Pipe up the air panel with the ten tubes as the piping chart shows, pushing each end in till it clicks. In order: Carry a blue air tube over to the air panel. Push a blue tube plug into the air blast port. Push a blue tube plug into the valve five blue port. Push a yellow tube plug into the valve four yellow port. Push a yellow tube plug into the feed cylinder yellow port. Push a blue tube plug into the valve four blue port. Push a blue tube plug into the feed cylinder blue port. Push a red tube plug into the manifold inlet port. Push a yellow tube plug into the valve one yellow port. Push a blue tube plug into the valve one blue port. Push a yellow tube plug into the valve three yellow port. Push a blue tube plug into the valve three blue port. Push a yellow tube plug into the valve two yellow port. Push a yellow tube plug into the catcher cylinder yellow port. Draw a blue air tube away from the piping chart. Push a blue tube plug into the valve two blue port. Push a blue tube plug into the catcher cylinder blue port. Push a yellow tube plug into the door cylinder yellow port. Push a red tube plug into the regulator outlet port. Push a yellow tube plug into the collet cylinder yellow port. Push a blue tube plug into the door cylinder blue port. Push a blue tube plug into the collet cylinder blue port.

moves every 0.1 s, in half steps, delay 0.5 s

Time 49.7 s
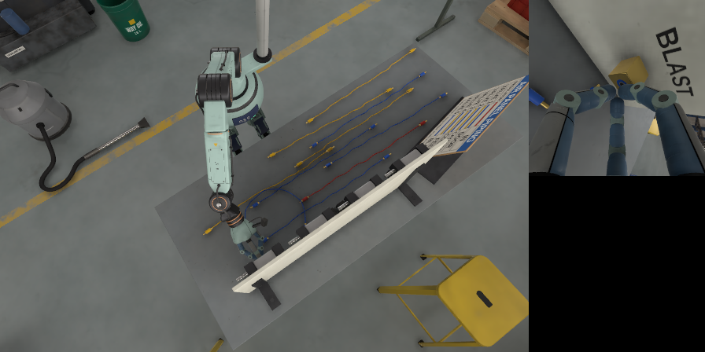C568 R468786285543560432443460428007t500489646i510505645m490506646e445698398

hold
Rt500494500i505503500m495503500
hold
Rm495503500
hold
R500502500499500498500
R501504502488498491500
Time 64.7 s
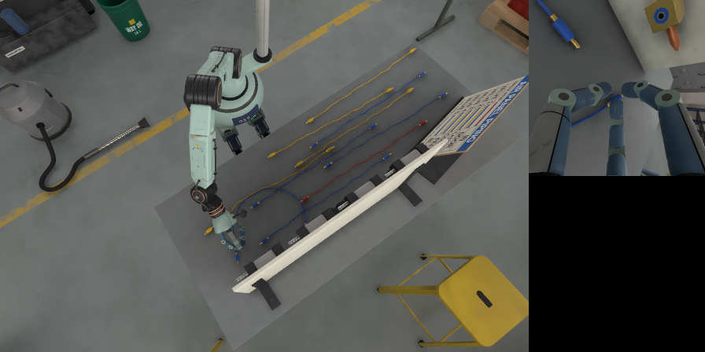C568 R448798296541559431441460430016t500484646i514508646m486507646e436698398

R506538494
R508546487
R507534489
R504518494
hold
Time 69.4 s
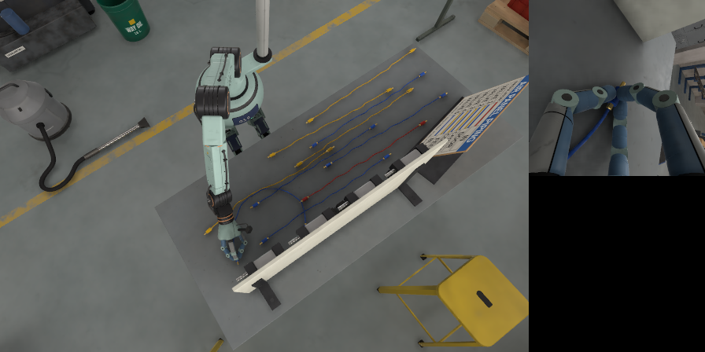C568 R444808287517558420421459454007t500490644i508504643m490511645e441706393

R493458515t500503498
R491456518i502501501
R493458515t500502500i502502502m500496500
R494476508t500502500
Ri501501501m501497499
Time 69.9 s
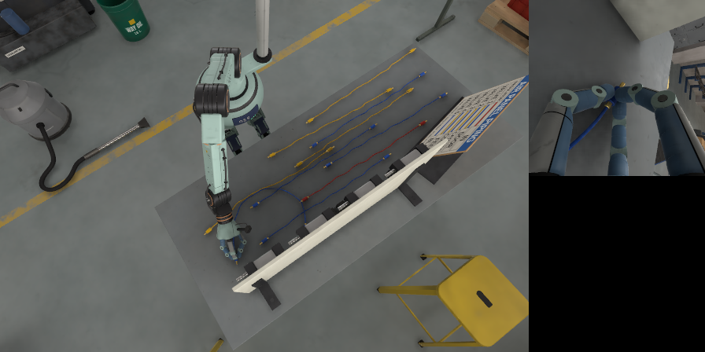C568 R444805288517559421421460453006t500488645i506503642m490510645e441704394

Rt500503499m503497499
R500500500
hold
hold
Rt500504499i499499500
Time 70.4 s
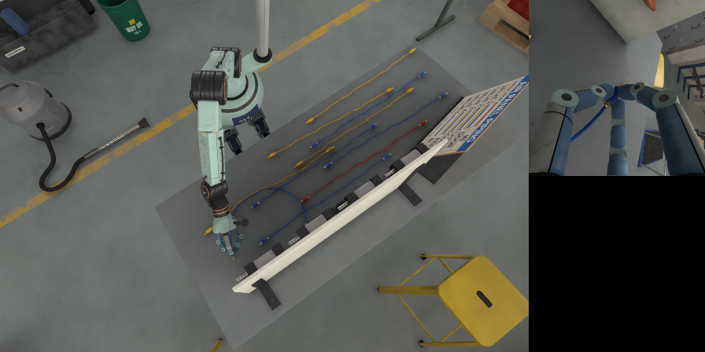C568 R442796291516559421421459454010t500487646i509505644m487509647e441696399

R500498500
R503488503490496497500t500504498i498499499m504497498
R506476506482492496500t500504498m504496498
R510472509476488493500t500504498
R517472513474484492500m504495498
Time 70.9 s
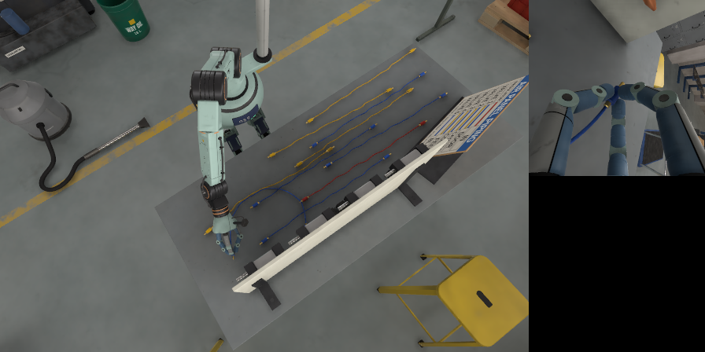C568 R442796291516559421421459454009t500488646i509505644m488510647e441696399

R525474517474482492500t500505498i498499500m505495498
R533474520480480492500t500506497i497498499m506494497
R542478517494476496500t500507497i496498498m508494496
R547480513508474504500t500508496i496498497m508492495
R546488503518478509500i495497497m509492494
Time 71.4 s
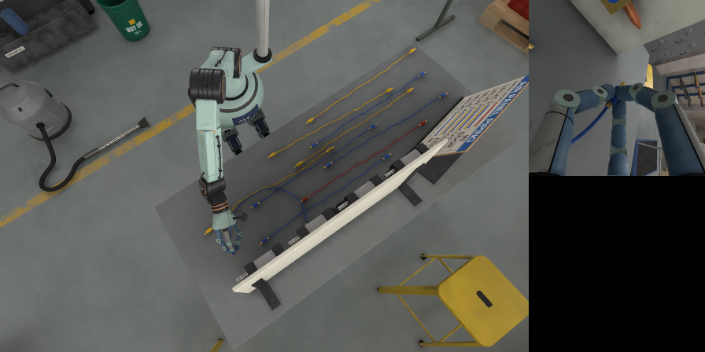C568 R444791293524547415423456454007t500489646i507504644m488510647e440695400

R540496494524482513500t500508496m509491494
R535500484526484514500
R530504477524486515500
R525510470514492510500
R523510469t500506497i500499500m505493497
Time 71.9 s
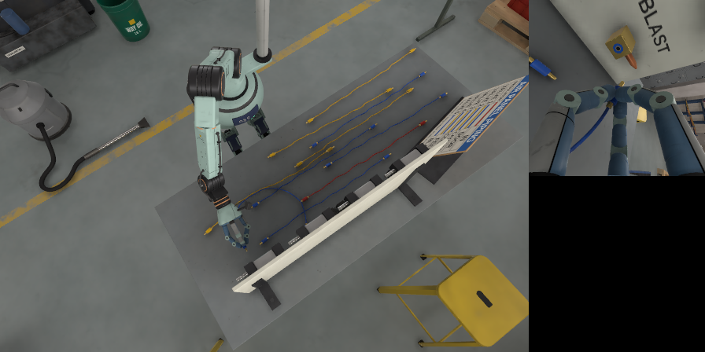C568 R455784297542541419433454442005t500490645i505503643m490511647e439693402

R516508479
hold
hold
hold
hold
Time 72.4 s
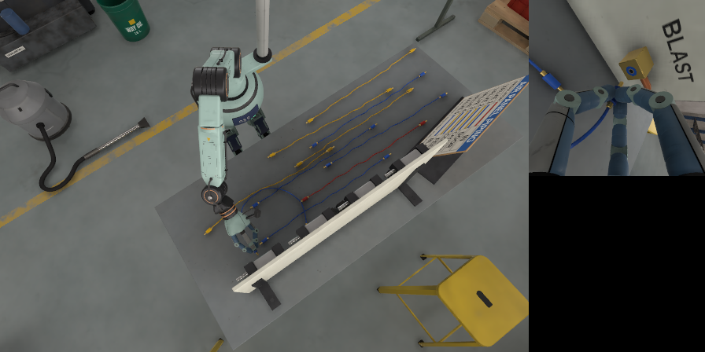C568 R464786291545559433444460428004t500490645i505503643m490511647e442694401

hold
R505498496497506499500
R508498493494510496500i499498499m506493496
R508498493492510494500t500507496
R507498491492510496500
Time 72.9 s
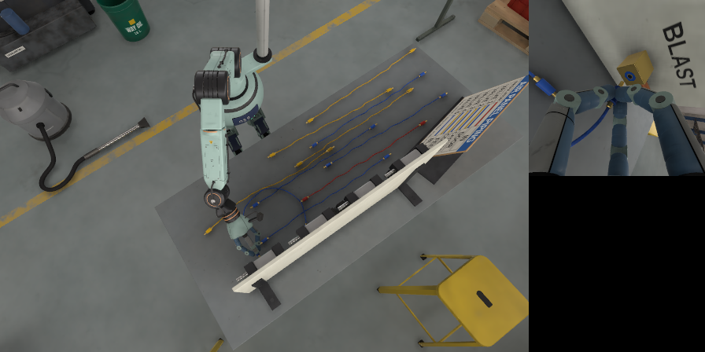C568 R465786290545559433444460428005t500490645i505503643m490511647e443696399

R506500492
R506502492
R502502493
R501502496500502500500
R501502496
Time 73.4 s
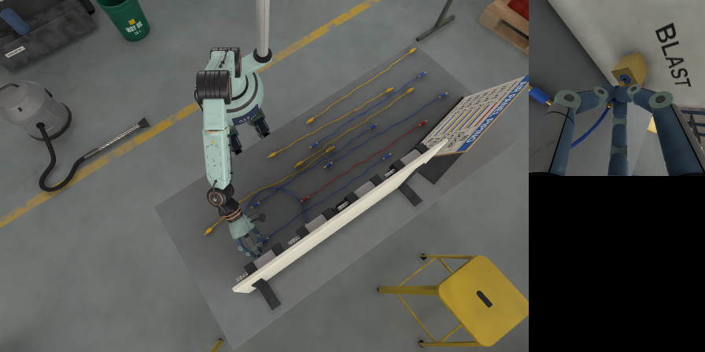C568 R467786288542554427439458433005t500490645i505503643m490511647e444696400

R501502496
hold
R501500497
R503500497
R504500494
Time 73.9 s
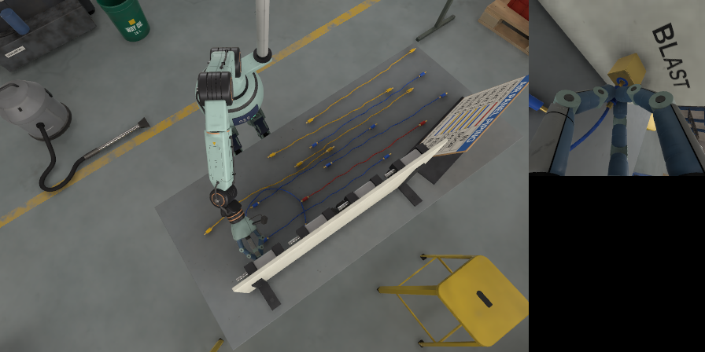C568 R467786286541554426437458435005t500490645i505503643m490511647e445697399

R504500494i499497499m507492496
R504500494t500508496i497496498m508492495
R504500494t500510495i496496497m509491494
R506500494i496495497m510490494
R504502494i496496497
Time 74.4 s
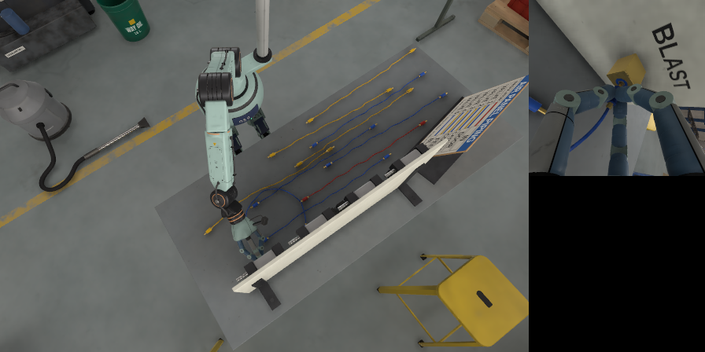C568 R468786286540554426437458435005t500490645i505503643m490511647e446698398

Rm510491494
hold
hold
R505502496t500511494i495495496m511490493
R504502494
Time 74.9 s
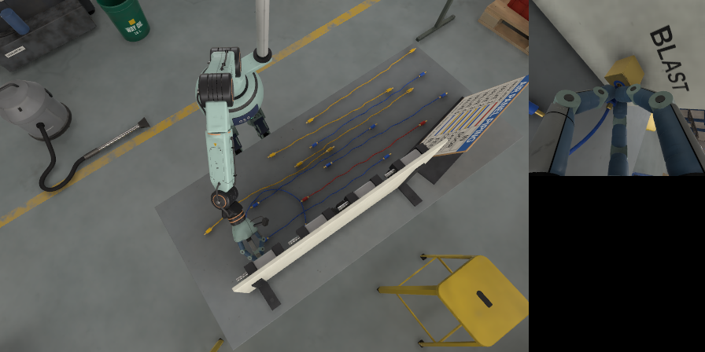C568 R468786285540554426437458435004t500490645i505502643m490511647e446698398

R504502494
R504502494
Ri493497496m509490494
Rt500508496m510488492
hold
hold
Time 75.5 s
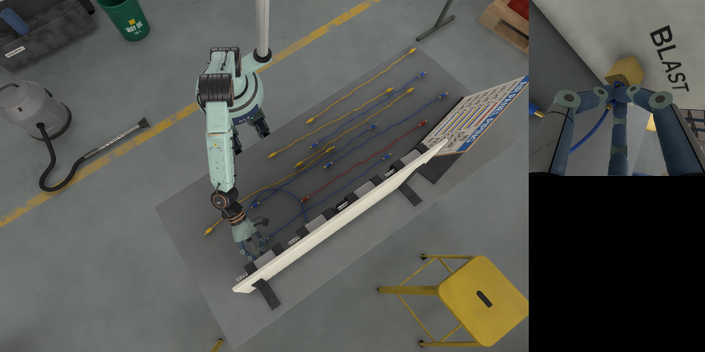C568 R468786285540554426437458435003t500490645i505502642m491511646e446698398

hold
Rt500504498i497498498m505494496
R502504499497498499500t500500499i499500500m501500500
R501506502488496491500t500498500i502501500m498501500
R497510503480496486500t500496500i504502500m496502500
R493512505473494484500t500496500i504502500m495502500
R493510505471494483500
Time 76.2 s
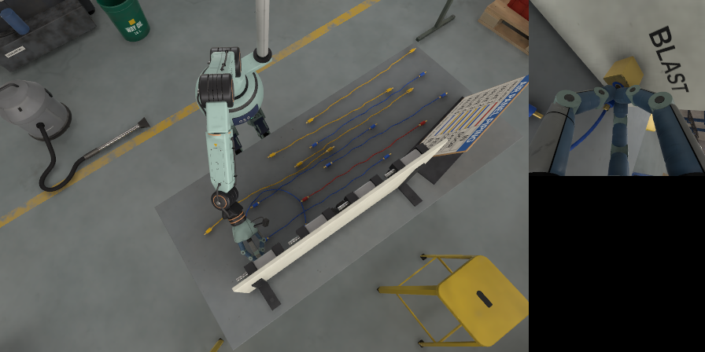C568 R468786284540554426437458435001t500491644i503502642m493510645e446699398

R493512505472494482500
R493510505472494482500t500499500i501501500m499500500
R493510505472496482500i502501501m499499500
R494508502476496485500i501501501
R496506501
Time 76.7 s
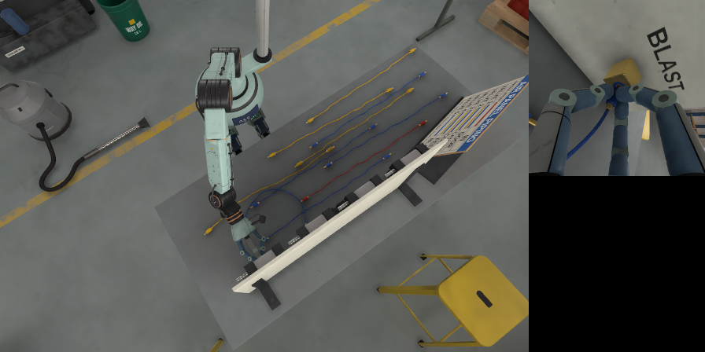C568 R468787285548537421435454439009t500486645i507504642m490513645e444702396

R499502503495500498500i500501500
R501500502497500499500
hold
hold
hold
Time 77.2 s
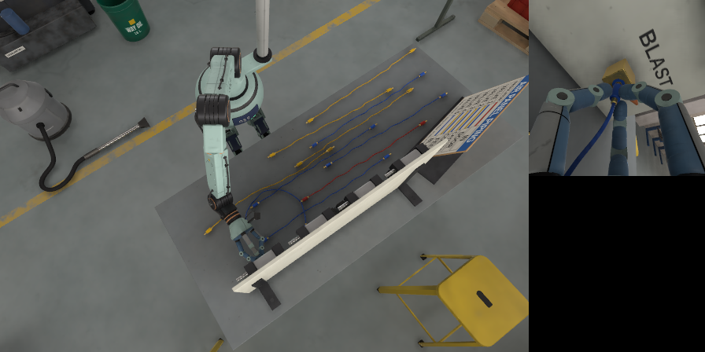C568 R467789285555512417431450447013t500485645i511506644m488512645e441712389

hold
R499500498t500501502i502500503m500495501
hold
R497502499t500502502i500500503m501496501
Rt500504500i497499501m503497500
R502498499t500499500i496498500m504498500
R503496497t500499499i499500499m504497500
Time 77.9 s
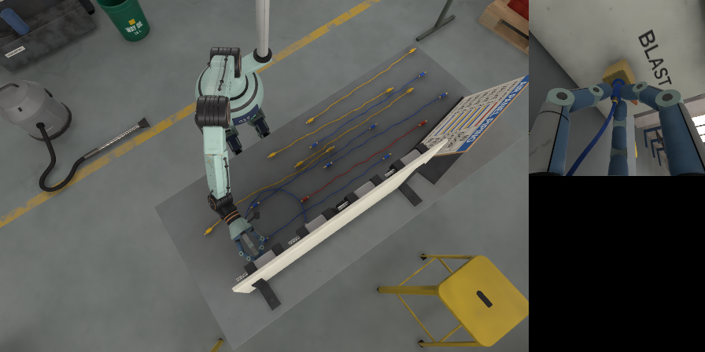C568 R467789286555510417431450448014t500485645i511507643m488512645e441713389

R504498494t500506497i493496496m506497497
R507500489t500518491i482490488m517490488
R509500488t500522489i478487484m522487483
R510500486t500522488i476485482m523486481
R510500486t500523486i474483479m525484479
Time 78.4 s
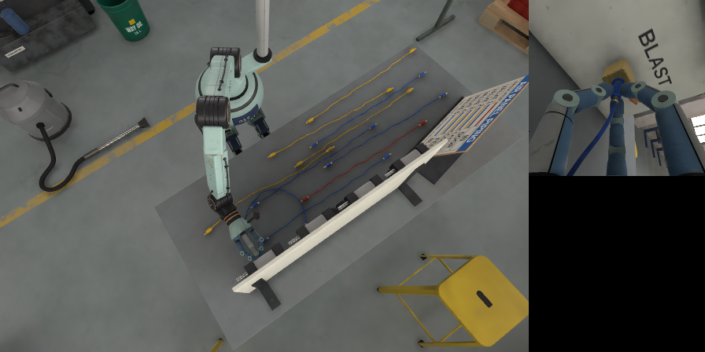C568 R467789285555510417431450448011t500485647i511506647m489507647e440714389

R510500486t500526484i472482477m528483476
R510500486
Rm527483477
Rt500525484
hold
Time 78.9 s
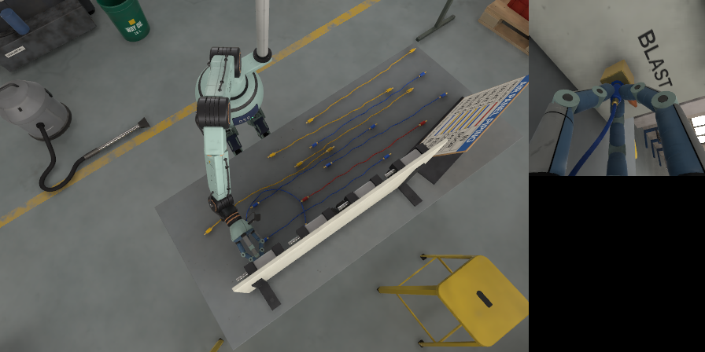C568 R468789284555511417431450448006t500488646i509506645m491506645e441714388

R504500492
R501500497
R497500503t500520489i478485484m521486484
R498500505t500507497i492494496m508495496
Rt500499500i501500500m499500500
Rt500497500i502501500m498501500
hold
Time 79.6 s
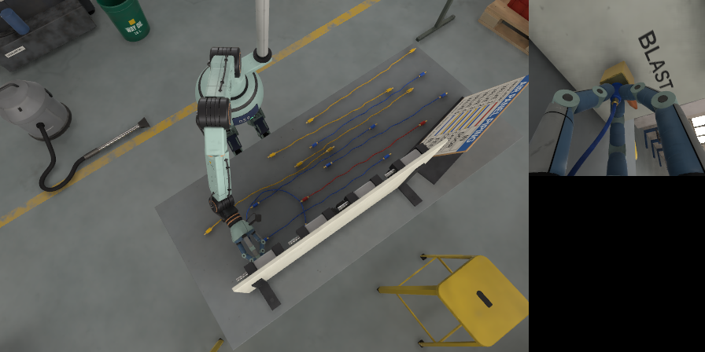C568 R468789283555510417431450448006t500488646i509506645m492506645e441715388

hold
R498498501i500500499m500500499
hold
R499500503t500496500i505503500m495503500
R490496519t500493500i507504501m493504501
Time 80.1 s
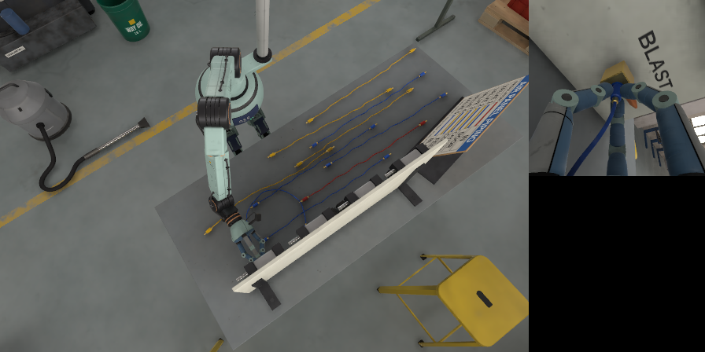C568 R468789284555510417431450448011t500485647i511507646m489507646e441714388

R481490536i507503501m493504501
R484478557503504501500m495502501
R496468573506508504500
R524462581511514507500
R549462580516518509500i501500500
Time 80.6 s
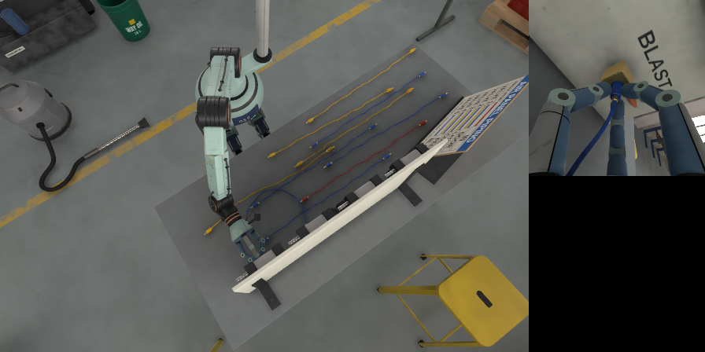C568 R467789285555510417431450448017t500482646i513509645m487508645e441714389

R570468577519522510500
R580478569520526510500
R588486562522526509500
R590494557525526510500
R591504553524528508500
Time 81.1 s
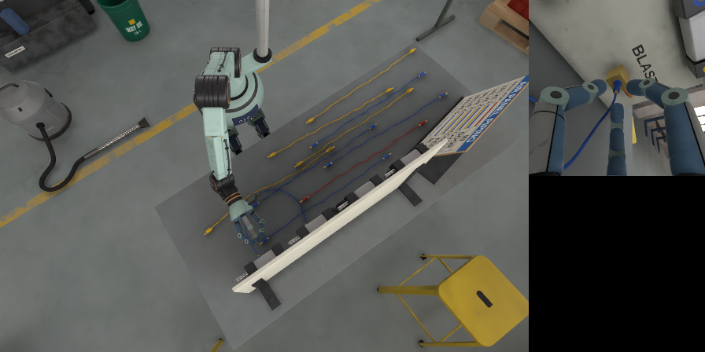C568 R468782302548517414428451451028t500477646i519511646m481511647e443699397

R594514550524528507500
R589532543523526505500
R582546535523524505500
R563562522520520503500
R544570510515518501500
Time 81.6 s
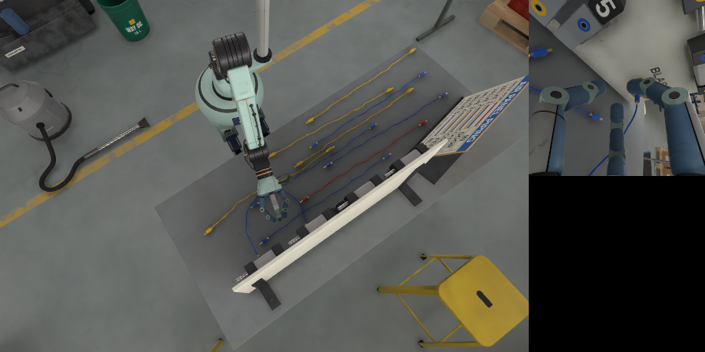C568 R489778320525538411422454459029t500477646i520511646m481511647e460681417

R523564498511512500500
R507546491
R502524493502502499500
hold
R500500500
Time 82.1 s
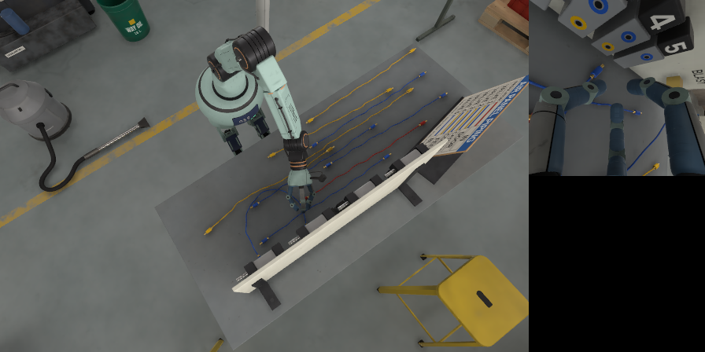C568 R510791330505556417415458467029t500477646i520511646m481511647e476684422

hold
R499500496t500505500i495498500m505497500
R501502485t500503500i499500499m502499499
R501506472t500504499i494497498m506496498
R501510461t500504500i496498500m504497500
R503514454i493496501m503498501
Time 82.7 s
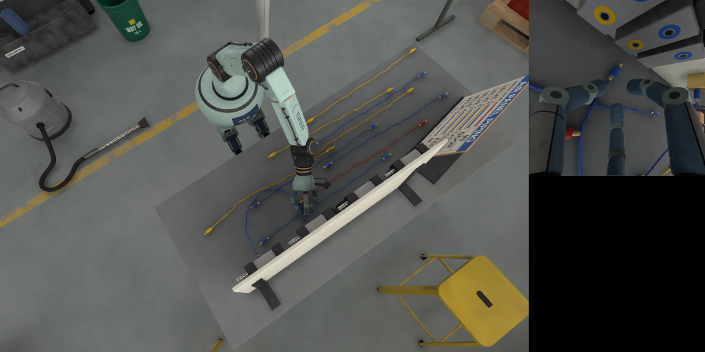C568 R513799328501559419414460469029t500477646i520511646m481511647e481691418

R503522461t500503501i498499501m502499501
R503528471t500504500i497498500m503498500
R502524482t500501499m502499499
R499520492t500504498i494496497m506497497
R499510498t500501500i499499499m502499499
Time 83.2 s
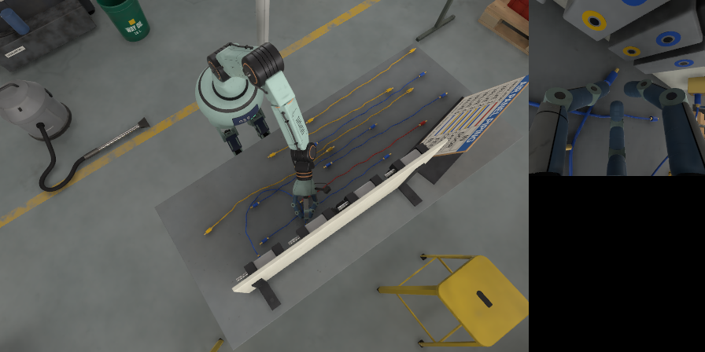C568 R513800323501559419414460469018t500482646i515509645m486508646e481694415

R501504502t500504499i496498498m505497498
R501502508t500506498i494496497m507495496
R499502515t500507497i492496496m509494495
R498500518m508493495
R498498518t500503499i498499499m504495498
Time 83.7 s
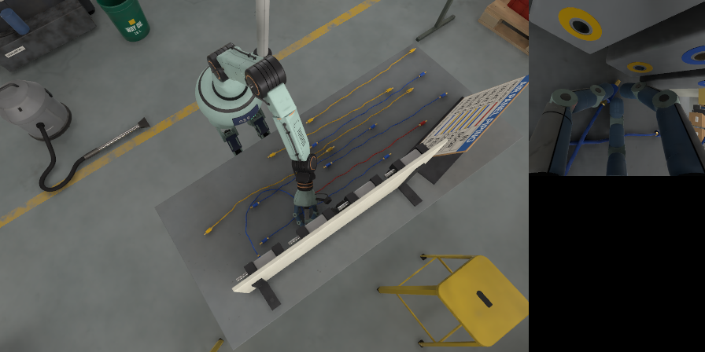C568 R513806316501559419414460469009t500487645i510506646m490506646e483701410

R500484517t500501500i499500500m501498500
R500470517t500498500i501501500m498501500
R500468530t500490501i510506502m491505501
R501476544t500489501i512508502m489505501
R501488544t500491501i511507502m490504501
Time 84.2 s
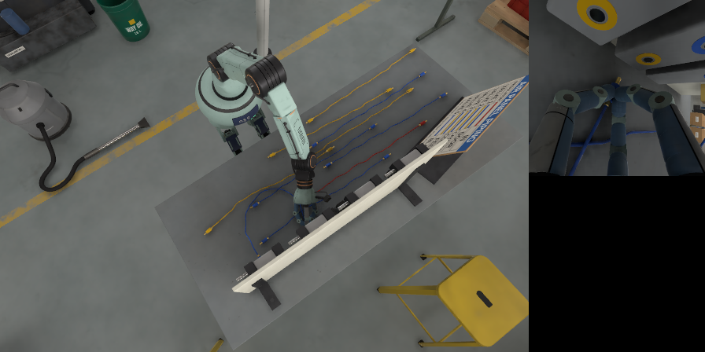C568 R513807319501559419414460469001t500490645i505502643m493507645e483700411

R499498534
R500502519t500498500i504502501
hold
Rm499500500
hold
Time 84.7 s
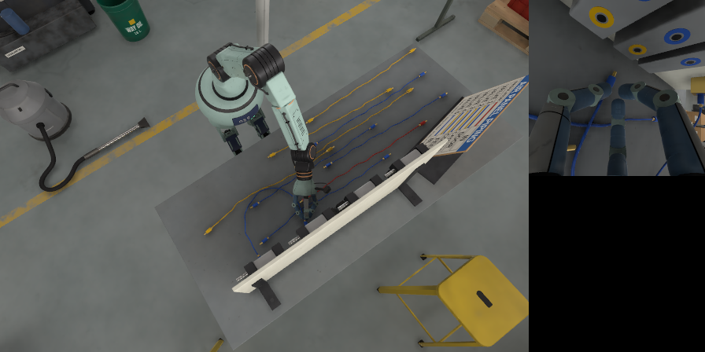C568 R513801326502559419414460469016t500482646i512506645m487509646e482693416

R499500498
R500502487500496500500i500501500
R500506475500492500500
R498508469500486500500
R498508471500482500500
R500510475500478500500
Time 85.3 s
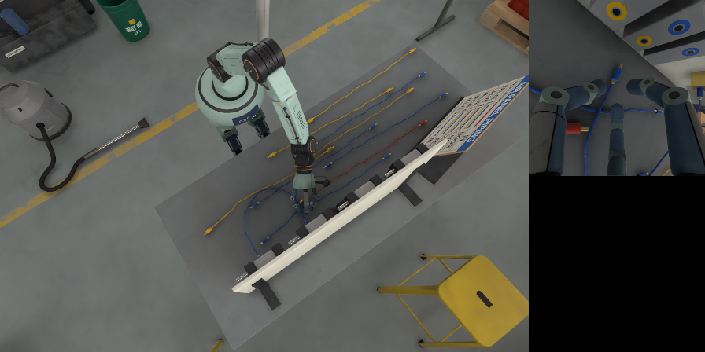C568 R513800331501559419414460469029t500477646i519511646m481511646e482692418

R498514477499476498500
R498520477499482498500
R499526479502488499500
R501528485
R500524494t500505500i496497500m504497500
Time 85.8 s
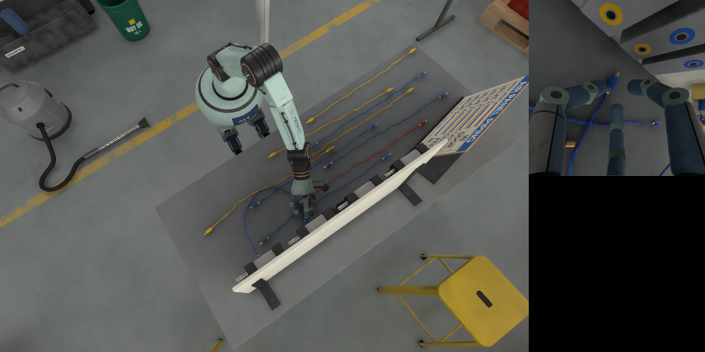C568 R513802325509559420417459461029t500477646i519512646m481511646e480693415

R499522498500500500500t500509501i491494500m509494500
R497520499t500508502i490494500m508493501
R499518498t500497502i497498499m500497500
Rt500496500i496498496m502493496
Rt500499498i494497494m506489493
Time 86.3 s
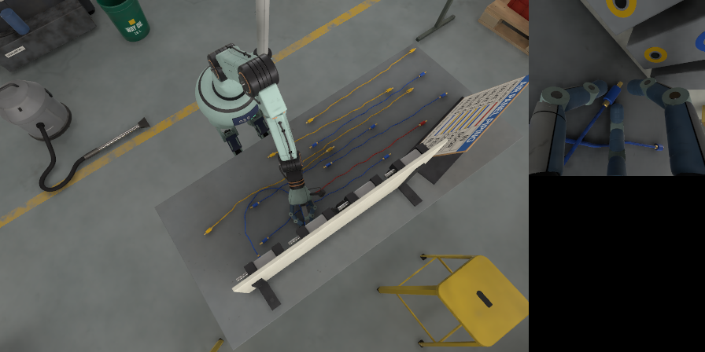C568 R513807319520559422423460450027t500480645i519512646m481512646e478698409

Rt500499500i494497496
R498510501t500501501i495497498
hold
R498508501
hold
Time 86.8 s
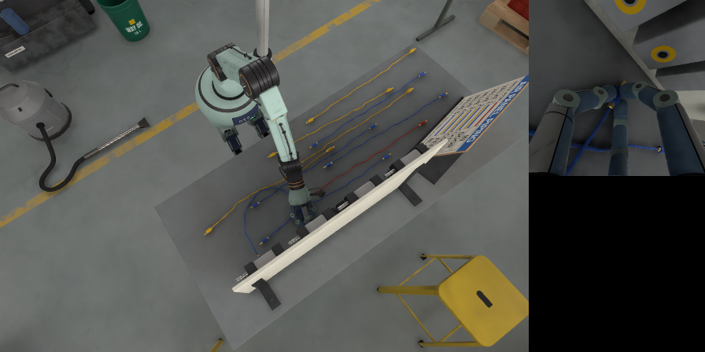C568 R513808319520558421423460451010t500490644i511506645m489512646e478699408

R498508501
hold
R498504501
R498498501
R497492503
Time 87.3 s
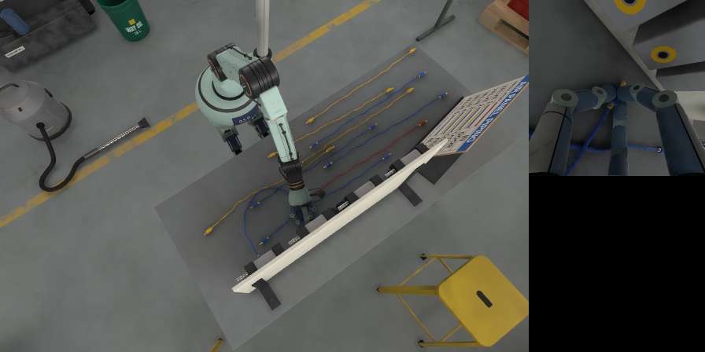C568 R513808319520558421423460450007t500490643i508505643m490511645e478699408

R494484508t500503498i498500499m506490496
R485472524t500503499i503503502m502493499
R476466540t500504498i504503502m501494499
R474464545i502500501
R474468541t500505497i499498499m504494497
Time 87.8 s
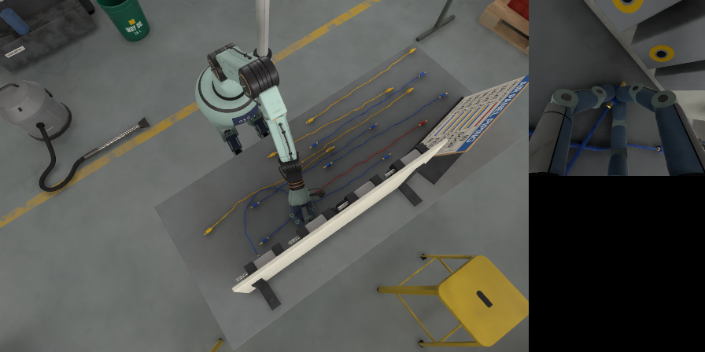C568 R513808319520559422423460450006t500489644i506504642m489510645e478698409

R483480525t500506497i497498498m505494497
R494494508t500505497i498499499m504494497
Rt500504498i500501500m503495498
Rt500501499i504503502m500497499
hold
